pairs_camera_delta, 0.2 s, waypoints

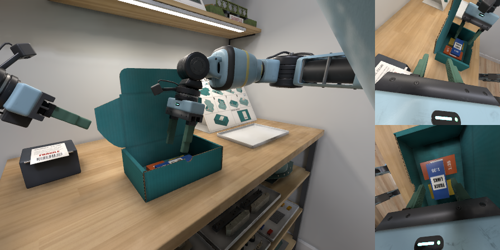R -29 52 480, -20 97 11, -59 -21 78, 64. L -244 -8 390, 52 37 77, 78 17 -61, 44. Base. Camera 1086, -1 -96 -26

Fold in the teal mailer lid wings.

R: position x=+21 y=-39 z=+1 rotation rx=-2.0 ry=+0.1 rz=+3.6 grip=-4 | L: position x=+1 y=+0 z=+0 | base forward=+0 left=+0 turn_left=+0.0
